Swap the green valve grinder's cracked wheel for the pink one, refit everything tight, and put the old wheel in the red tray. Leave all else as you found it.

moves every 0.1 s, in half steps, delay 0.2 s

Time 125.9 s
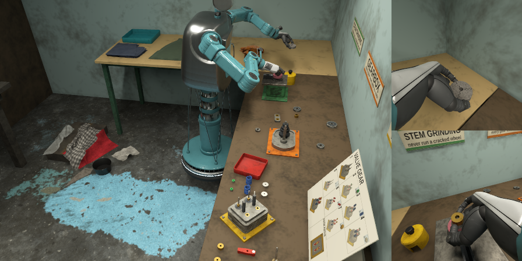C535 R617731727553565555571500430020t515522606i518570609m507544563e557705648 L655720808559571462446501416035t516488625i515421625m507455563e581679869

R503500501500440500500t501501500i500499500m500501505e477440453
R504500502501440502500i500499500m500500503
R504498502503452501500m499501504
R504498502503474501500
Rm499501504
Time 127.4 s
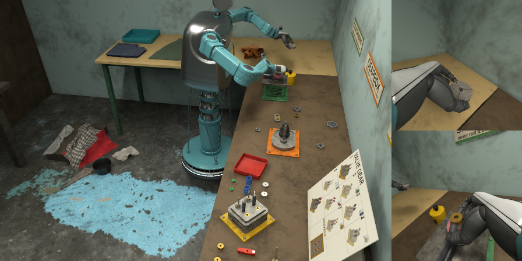C535 R616731727509564576599500488015t517525606i517567608m506543573e550687632 L655720808559571462446501416035t514488625i515421625m507455563e581679869

Rt502517493i504482490m501500497
Rt503526487i505475484
R501498504500502500500m500500497
R499498506499514498500t502528485i503474483m500500497
R499498506499528498500m500500497
R498500504500538500500t504527485m500500497e505540518
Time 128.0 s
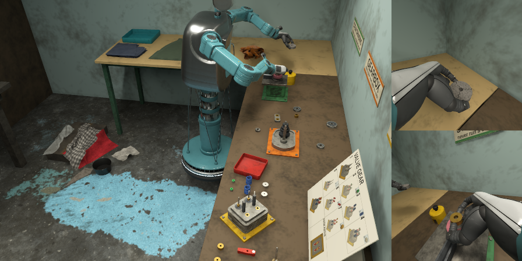C535 R616731727510564576599501486013t517527607i519565607m507543570e550688632 L655720808559571462446501416035t514488625i515421625m507455563e581679869

R501500504500542500500
R501500502500542500500i505472480m500500497
R503500501500542500500
R502500499500544500500t508525488i505472480m500500497
R501500497500544500500
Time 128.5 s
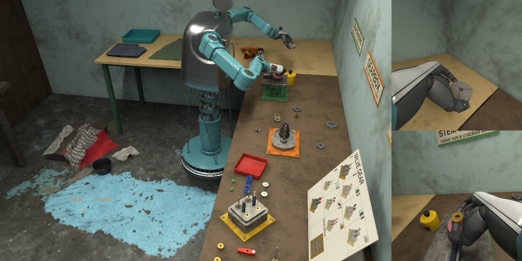C535 R616731727531565570591500459011t513529605i519567609m507544566e552696637 L655720808559571462446501416035t514488625i515421625m507455563e581679869

R502500499500544500500m500501498e526534552
R502500499499544498500
R502500499499544498500
R499500498501540497500e524528559
R498500497500528500500 Lt503480497
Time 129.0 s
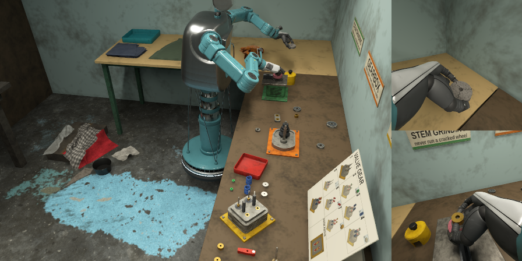C535 R617731727553565554571501430011t513529605i518565609m507544563e557705649 L655720808559571462446501416035t514488625i515421625m507455563e581679869

R495498496500514500500
hold
hold
R495498496500500500500t504515494i503484491m500500501
Rt500501499i500498499
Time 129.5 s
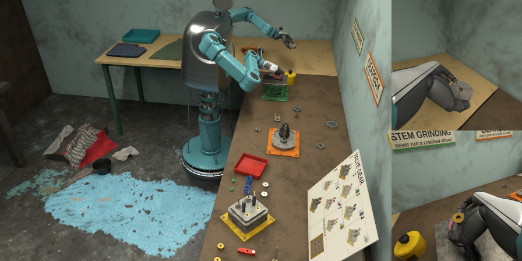C535 R618731727563564544557500418011t515528606i518564609m507545562e561709657 L655720808559571462446500416035t516488625i515421625m507455563e581679869

Rt499499500i499500500
R496496498500504500500t499498500i499501499
R496484498t499497500i499501499m500500499
R498468501t500497499
R507454510498498501500t500492500i498508498m500499504
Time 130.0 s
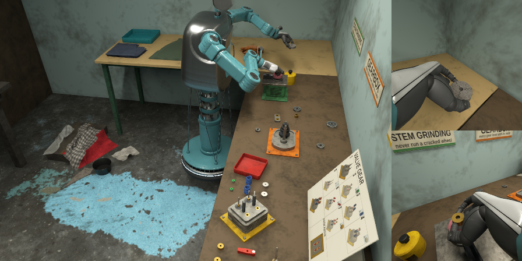C535 R618731727563564543556500417014t515527607i518566611m507545562e561709657 L655720808559571462446501416035t516488625i515421625m507455563e581679869

R519454524498496504500t499491500i498510497m500498507e532476522
R537472547496492505500t501495500i499508498m500498508e540476540
R552496569495488506500i500503499m500499507e539482556 Lt500481497
R562512579495486506500m500500505e534488567
R563520581495486506500i500499500e530488569
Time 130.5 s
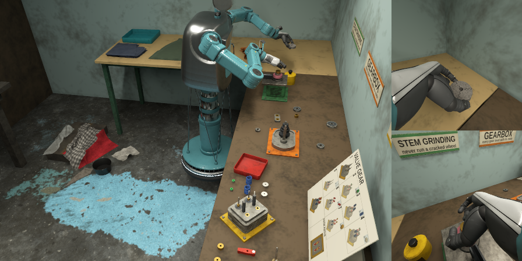C535 R622722731561566544558500419027t515517607i516576607m507543568e567705661 L655720808559571462446501416035t516488625i515421625m507455563e581679869

R562530579493486507500m500501502e525490568
R558536574494486509500e519492567
R553538563495486506500e514496559
R544538553496488505500e508498550
R533534541498490504500e506498540
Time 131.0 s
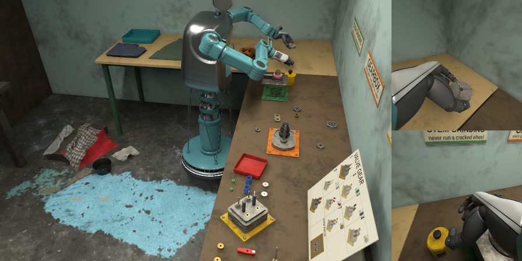C535 R637728752551573546568500426027t516518606i516575607m507544574e574702680 L655720808559571462446501416035t515488624i515421625m507455563e581679869

R523526530
R514516517498496501500
hold
hold
hold
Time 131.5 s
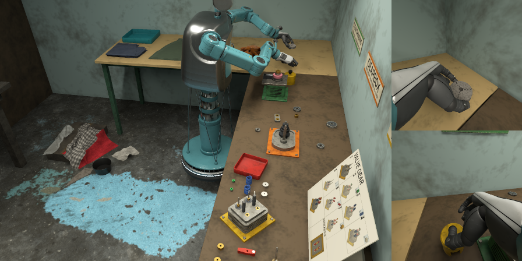C535 R645736762545576548573500431027t516518606i516575607m507544574e576702690 L655720808559571462446501416035t515488624i515421625m507455563e581679869

hold
R504514502500498500500t501502500i500498500
R509530506500494500500t501505499i501495499m500500499
R511544509502492499500t500501500i500499500m500499500
R510546510502492499500t500505499i500495499m500500499
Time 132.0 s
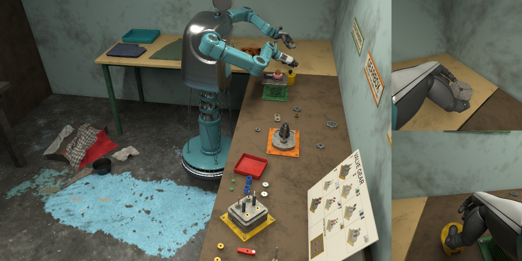C535 R646738762544576548574500433025t516519606i516574607m507544574e575702690 L655720808559571462446501416035t515488624i515421625m507455563e581679869

R507544507t500499501i500501501m500500501
R505538504e494508509
R501532502
R500522500t500499500
R500512500
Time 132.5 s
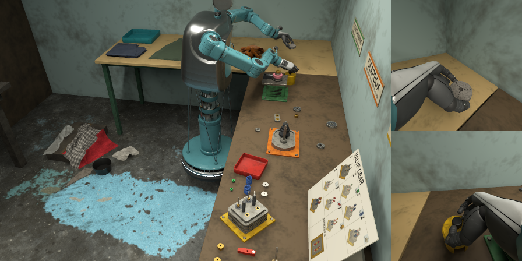C535 R648749764542575551577500436023t516521607i517573608m507544574e573706692 L655720808559571462446501416035t515488624i515421625m507455563e581679869

R500504500
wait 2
Rt501505500i500495500
hold
Ri501495500
Rt500503500i500495500
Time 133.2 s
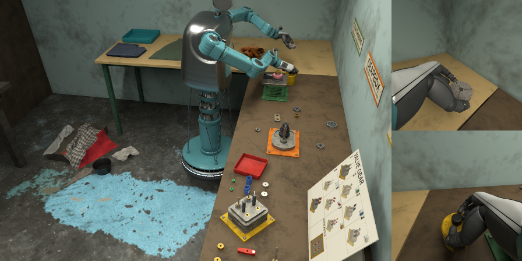C535 R648751764542575551577500436022t516521606i517572608m507544574e573707693 L655720808559571462446501416035t515488624i515421625m507455563e581679869

Ri501495500
Rt500502500i500495500
Rt501503500i501495500
Rt500500499i500498499
Rt500504498i501495497m500500497
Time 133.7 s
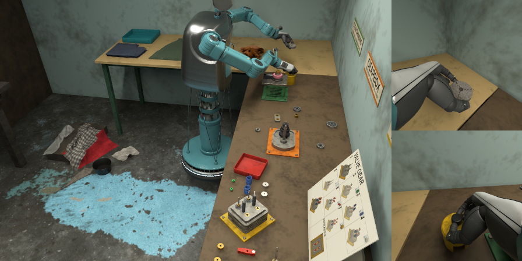C535 R648751764542575551577500436012t517527607i518564608m507544574e573707693 L655720808559571462446501416035t515488624i515421625m507455563e581679869

Rt500508496i501492495
R498488501t501509497m500500497
R500470500t501510496i502489495m500500497
R500446500m500500497
R500428500m500500497e518470490
R499412498500502500500m500500497e523458487
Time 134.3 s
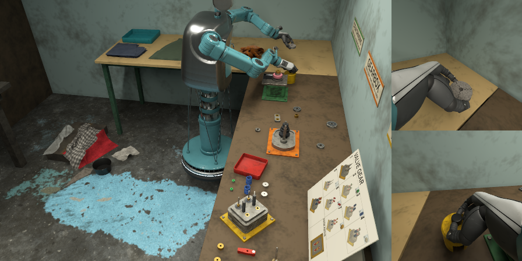C535 R647745764542575551577500436011t518528607i518564608m507544570e574705692 L655720808559571462446501416035t515488624i515421625m507455563e581679869

R497398495e529436485
R488394486m500500497e528428473
R479394473500502500500e523420460
R465404456i502488494m500500497e514434447
R452418441e502454433
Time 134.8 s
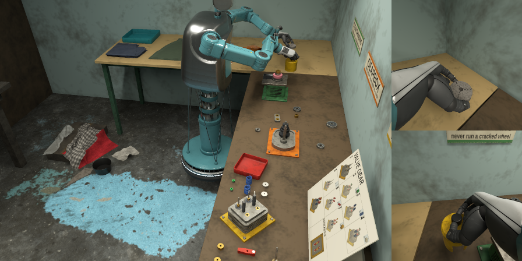C535 R646723762543575550576500435011t518528607i518564608m507544566e579693688 L655720808559571462446501416035t515488624i515421625m507455563e581679869

R440438427498502501500e491474424
R434454419m500501499e482484418
R432472416500502500500e474496416
R435488416e468502418
R441502424e465506425
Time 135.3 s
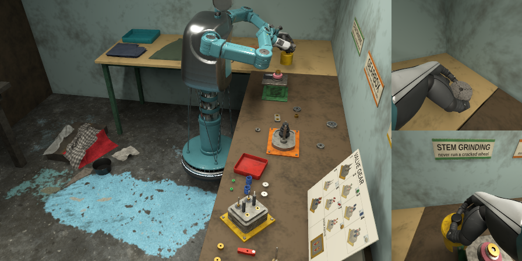C535 R632705745544575549575500434011t518528607i517564608m507545563e579682670 L655720808559571462446501416035t515488624i515421625m507455563e581679869

R450508438e465508439
R460510450498502501500e470508453
R469508463e475506464
R481506476e484502477
R492504488
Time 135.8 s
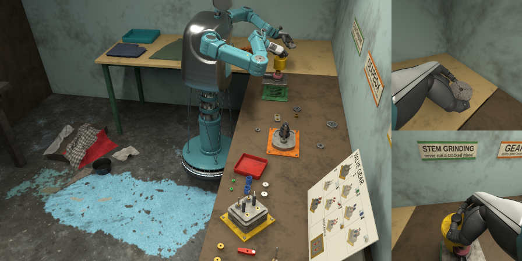C535 R618706728545575549574500433011t518528607i517564608m507545563e570683652 L655720808559571462446501416035t515488624i515421625m507455563e581679869

hold
hold
hold
R500506500501496502500
R502514499500494500500
R501524497500496500500
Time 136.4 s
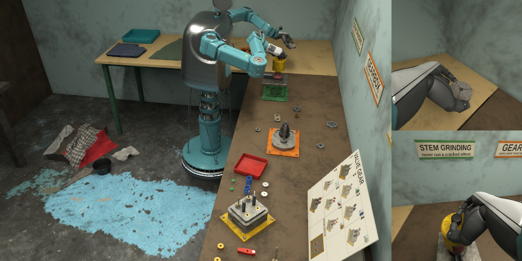C535 R617706726544575549574500433011t518528607i517564608m507545563e568684649 L655720808559571462446501416035t515488624i515421625m507455563e581679869

R499532498
R500538500
R500542500
R500540500e493518497
R498536501e493514497
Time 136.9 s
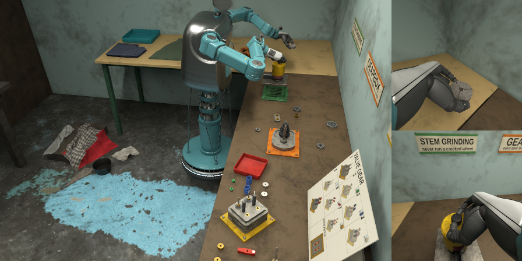C535 R617714726543576550576500435011t518528607i517564608m507545563e566688648 L655720808559571462446501416035t515488624i515421625m507455563e581679869

R500528500t499509496e494512499
R500522500e494512499
R499518498e496510498
R499514498e497506499
hold
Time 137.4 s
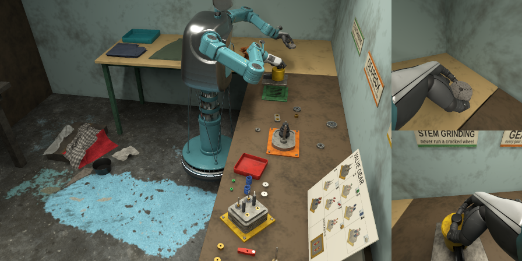C535 R617722726543575550576500435011t517528607i517564608m507545563e564692647 L655720808559571462446501416035t515488624i515421625m507455563e581679869

hold
R500502500
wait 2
R500502500500498500500t500504498i501494497 L491486480499508498500
R500502500500496500500t500499500i500499500 L482472456497516499500
R500502500500498500500i500501500 L473460436498522501500
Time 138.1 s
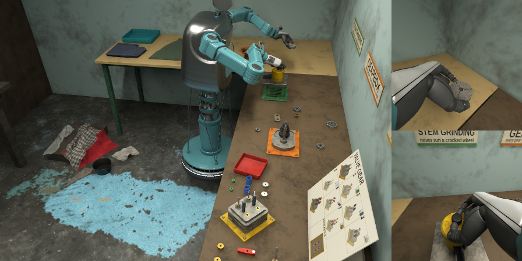C535 R617724726543575550576500435011t517528607i518564608m507545563e564693647 L655720808559571462445501416035t515488624i515421625m507455563e581679869

R500498500500502500500t500498500i500502500 L469456427500526500500
R500484500t499498500i500502500 L463458418500530500500
R499466496500502500500t499497500i499503500 L461466412499530498500
R499458474502508499500t499492501i499509500m500499504 L461476408499530498500e536502471
R496462445502514499500t499492500i499509499m500499506 L460490406498530501500e538506464
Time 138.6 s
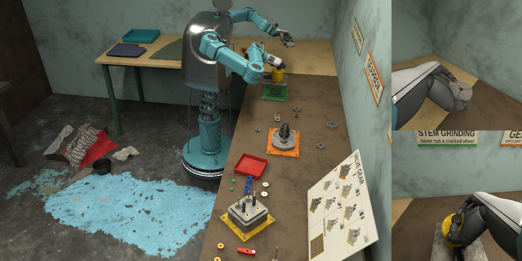C535 R617722726543575550576500435014t517526607i517566608m507545563e564693647 L646710789549571449428500430035t515488624i515421625m507455563e585679866

R494474417501520497500m500500506e463478450 L460496406498530501500e539510458
R490484398501526497500t500498499m500500506e447482441 L460498406499530498500e539514454
R490492388502530496500m500500505e439488440 L459498405499530498500e540514448
R489496386502530499500m500499504e431490443 L459498405497530499500e537514445
R490500388502530499500e429488447 L462500410498528501500e535512445
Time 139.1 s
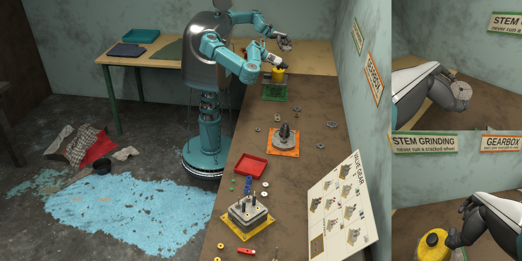C535 R615714704553574542562500421027t516518606i516575607m507544572e554687635 L634708762533570436411500454035t515488624i515421625m507455563e597682853

R490502388501528497500e427486453 L466500419500526500500e530510448
R490506388501528497500e427486458 L473500436500522500500e522506458
R492508389502528499500e429486464 L480500453499516498500
R493506398502528499500e437486473 L487498475
R492504408501526497500e448486480
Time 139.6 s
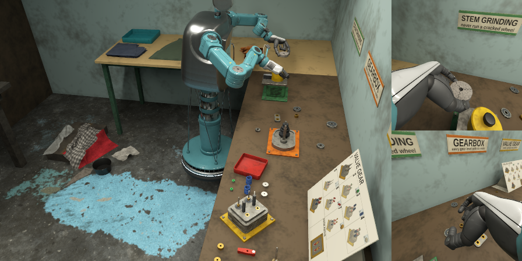C535 R614715676563572529542500409026t516518606i516575607m507543574e538684624 L626708743519570431404500473035t515488624i515421625m507455563e603684842

R493504427501520497500 L500500500498500501500
R497504446502514499500
R500500471
hold
hold
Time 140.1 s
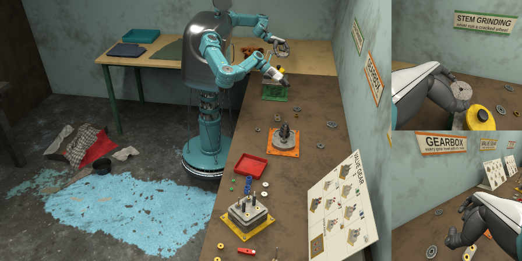C535 R612716656568571518525501403026t516518606i516575607m507543574e524681619 L625708741518569430403500475035t515488624i515421625m507455563e604685839

hold
hold
B500499500
B500496498
B500490496
B500482492
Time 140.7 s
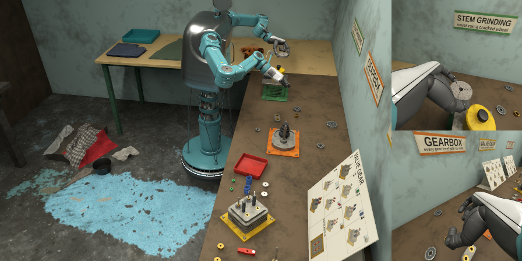C535 R612715656568571518525501403026t516518606i516575607m507543574e524681619 L625708741518569430403500475035t515488624i515421625m507455563e604685839

R499502496 B500474489
B499467486
B499461483
L499498498 B499455480
B499449478
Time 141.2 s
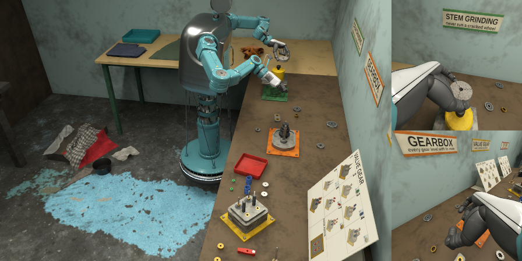C535 R605716639569571515521501402026t516518606i516575607m507543574e517681608 L621708724515569429402500479035t515488624i515421625m507455563e604685825

B499444476
B499440474
B498437473
B498434471
B498431470
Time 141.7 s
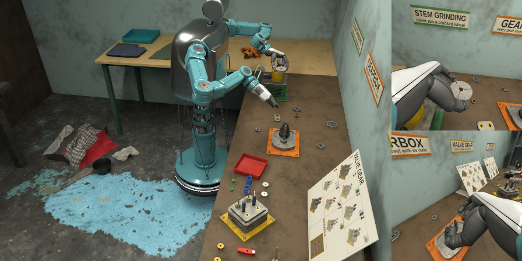C535 R583716597570571509511501401026t516518606i516575607m507543574e490681573 L607708680508569428401500489035t515488624i515421625m507455563e601685780

B498429469
B498429469
B498430469
B498430470
B498432471
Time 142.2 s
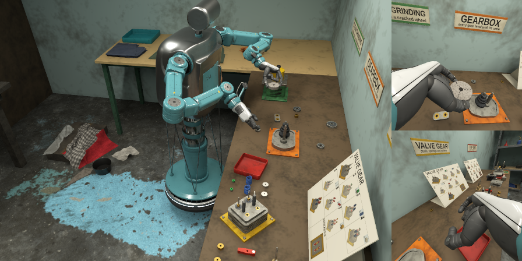C535 R555716557570571501501501400026t516518606i516575607m507543574e464681546 L588708636500569428400500500035t515488624i515421625m507455563e594685742

B498434471
B498438472
B498442475
B499446477
B499451479
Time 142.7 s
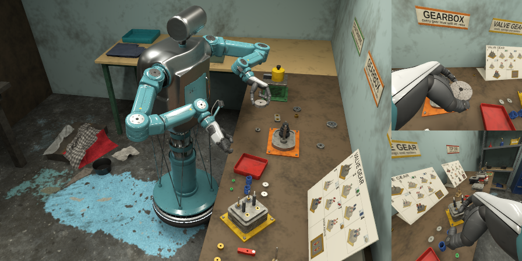C535 R519716515570571493489501401026t516518606i516575607m507543574e424681512 L562708590492569428401500511035t515488624i515421625m507455563e578685689

B499457481
B500464484
B500471487
B500477490
B500484493
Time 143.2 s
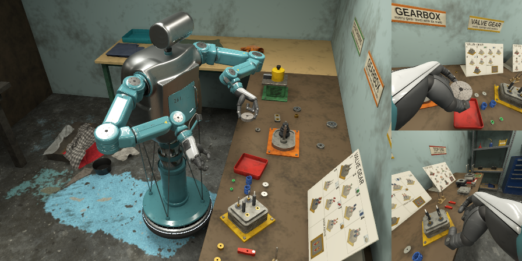C535 R498716494570571488483501402026t516518606i516575607m507543574e404681499 L545707567487569429402500518035t515488624i515421625m507455563e569685667

B500492497
hold
hold
hold
hold
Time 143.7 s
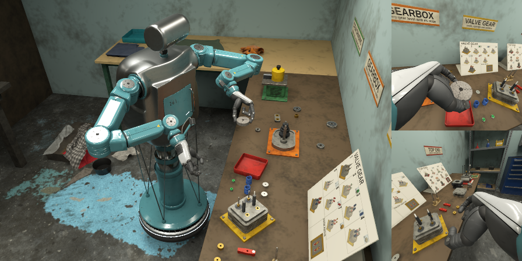C535 R493716489569571487481501402026t516518606i516575607m507543574e397681494 L541708561486569429402500519035t515488624i515421625m507455563e565685658

hold
hold
L505522494500502500500
L511544485500504500500
L517566476500504500500
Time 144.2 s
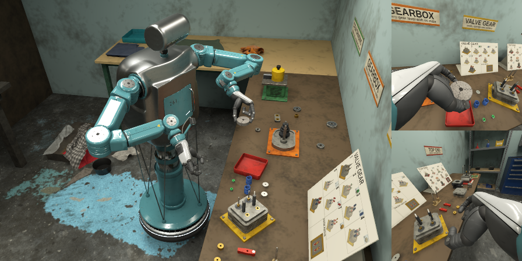C535 R493716489569571487481501402026t516518606i516575607m507543574e397681494 L541708561486569429402500520035t515488624i515421625m507455563e565685658

L522576472500506500500e491532501
L523590470500506500500e489534498
L524596469500508500500e487536495
L521600471500508500500e484540491
L519598475502506499500e483540490
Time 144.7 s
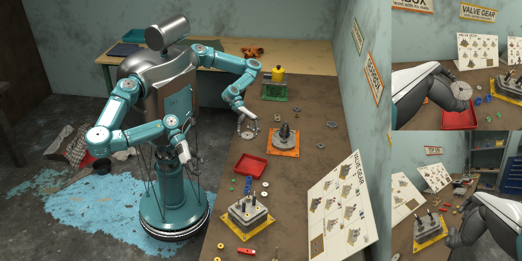C535 R493716489569571487481501402026t516518606i516575607m507543574e397681494 L546727554482569430403500524035t515488624i515421625m507455563e563692659

L513588484e482540491
L508576490e483536493
L504560495e485528496
L502544499e489520498
L500524500
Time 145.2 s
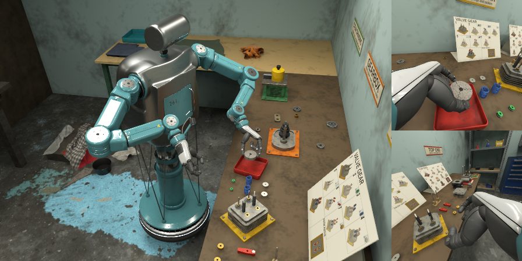C535 R493716489569571487481501402026t516518606i516575607m507543574e397681494 L550752549480570431404500528035t515488624i515421625m507455563e558704656

hold
hold
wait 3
L503498501
hold
L501498502
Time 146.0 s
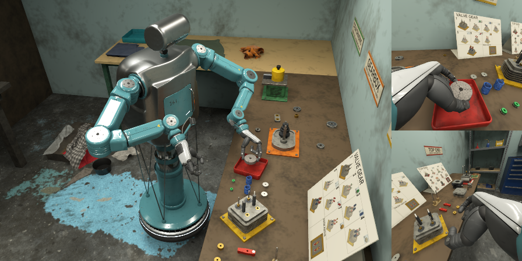C535 R493716489569571487481501402026t516518606i516575607m507543574e397681494 L550755549480570431404500528035t515488624i515421625m507455563e557705656

hold
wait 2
L500518500
L497536499498502501500
L497544499
L497540499
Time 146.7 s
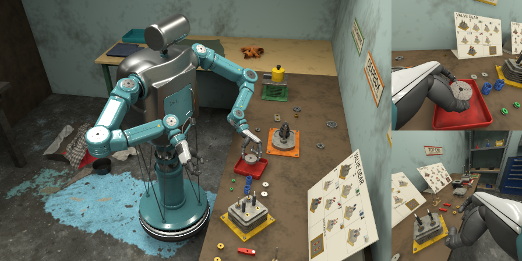C535 R493716489569571487481501402026t516518606i516575607m507543574e397681494 L550756549480570431404500528035t515488624i515421625m507455563e556706656

L498532501
L500524500e495508493
L500512500
hold
hold
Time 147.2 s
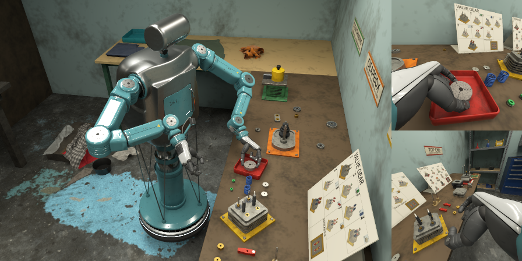C535 R493716489569571487481501402026t516518606i516575607m507543574e397681494 L549765549479569431404500529035t515488624i515421625m507455563e553711656

L500502500502498499500t501485498i502514498
L500502500502496499500t500495500i500505500
L500502500500498500500t500501500i500499500
L500498500500502500500t499501500
L502486499t500501500i500498500
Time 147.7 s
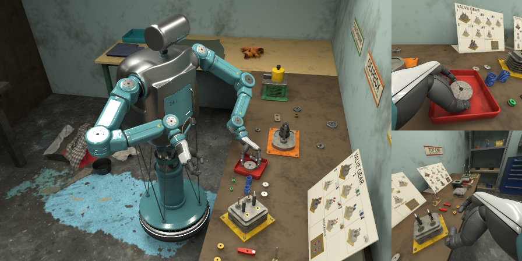C535 R493716489569571487481501402026t516518606i516575607m507543574e397681494 L549765549480569431404500527036t516489625i515420626m507455563e553711655

L502470499t500502500i500498500
L500450500t500505500i500494500m500500502
L498436504t500507500i500492500m500501506e520468508
L493422515500496500500t500505500m500502507e521462510
L487416526500490500500t500502500m500501507e519464516
